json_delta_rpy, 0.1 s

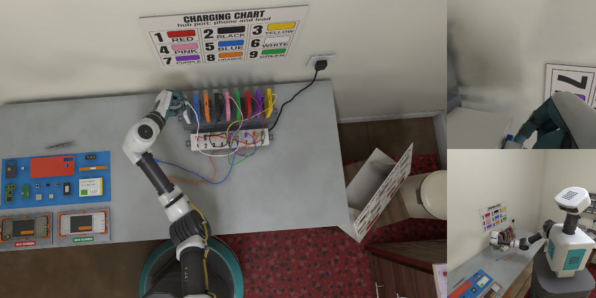R 504 -567 1006, -36 -67 -65, 88 -48 1, 1, tips 16 35 125, 16 58 125, 7 45 63, -10 43 55, -22 42 50. Base. Camera 166 -430 2091, 13 -11 -99, -70 -71 -1

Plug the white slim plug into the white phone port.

{"arm": {"position": {"x": 0.1, "y": 0.8, "z": 0.0}, "rotation": {"roll": 0.0, "pitch": 0.0, "yaw": 0.2}, "grip": 0.00}}
